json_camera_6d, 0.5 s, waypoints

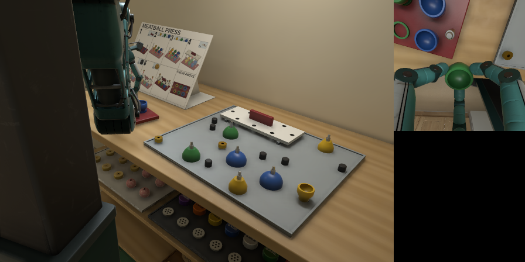R -229 -124 925, 3 87 49, 42 43 -80, 38, tips 0 -28 152, 23 13 152, -24 14 152. Base. Camera 468, 3 -88 -47
{"arm": {"position": [-0.229, -0.124, 0.925], "rotation": [0.908, -0.233, 0.348, 0.418, 0.434, -0.798], "gripper": 0.038, "thumb": [0.000, -0.028, 0.152], "index": [0.023, 0.013, 0.152], "middle": [-0.024, 0.014, 0.152]}, "base": [0.000, 0.000, 0.000]}

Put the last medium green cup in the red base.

{"arm": {"position": [-0.295, -0.145, 1.019], "rotation": [0.845, -0.251, 0.473, 0.535, 0.410, -0.739], "gripper": 0.023, "thumb": [0.000, -0.015, 0.147], "index": [0.009, 0.005, 0.146], "middle": [-0.009, 0.002, 0.145]}, "base": [0.000, 0.000, 0.000]}
